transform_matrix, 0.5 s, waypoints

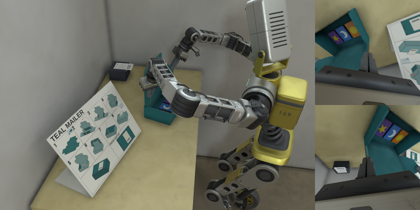R 539 -128 186, 39 32 -86, -63 78 0, 2. L 531 156 186, 28 -20 -94, 58 81 0, 2. Base. Camera 23 1106 960, 35 -71 -62, -90 -44 0
right matrix: -0.673 -0.628 0.391 0.539 -0.543 0.778 0.316 -0.128 -0.502 0.001 -0.865 0.186; gripper: 0.002
left matrix: -0.765 0.581 0.280 0.531 0.546 0.814 -0.197 0.156 -0.342 0.002 -0.940 0.186; gripper: 0.002
base: 0.000 0.000 0.000

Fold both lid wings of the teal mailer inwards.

right matrix: -0.811 -0.304 0.500 0.527 -0.260 0.953 0.158 -0.109 -0.524 -0.002 -0.851 0.183; gripper: 0.003
left matrix: -0.905 0.237 0.352 0.520 0.222 0.972 -0.081 0.138 -0.362 0.005 -0.932 0.183; gripper: 0.003
